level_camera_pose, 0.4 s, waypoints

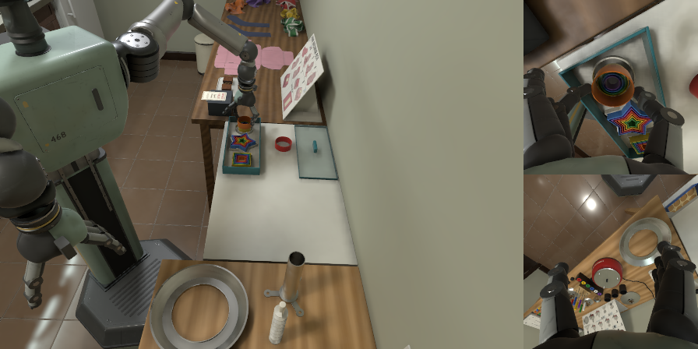R -309 540 288, 0 100 0, 62 0 79, 126, tips 0 -75 145, 23 74 147, 0 74 147, -23 74 147. L -38 827 1186, -4 100 3, 86 5 -51, 61, tips 0 43 145, 23 -94 136, 0 -36 147, -23 -93 137. Base. Camera 896, 3 70 71, 100 -5 0
R423635322500600500562500579126t500500500i500500500m500500500r500500500 L490707547496600503586505449061t500500500i500500500m500500500r500500500 B500500500

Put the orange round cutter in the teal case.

L490712547496600503586505449046t500497500m500505499
